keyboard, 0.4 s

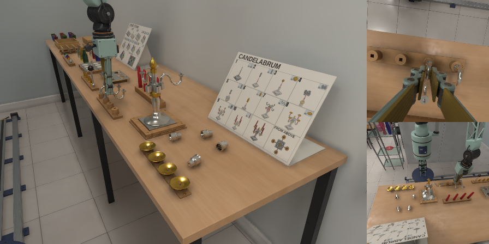R -365 430 1212, -4 100 -2, -50 0 87, 14. Base. Camera 507, -1 45 89, 100 2 0

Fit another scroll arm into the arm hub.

> r12 x14
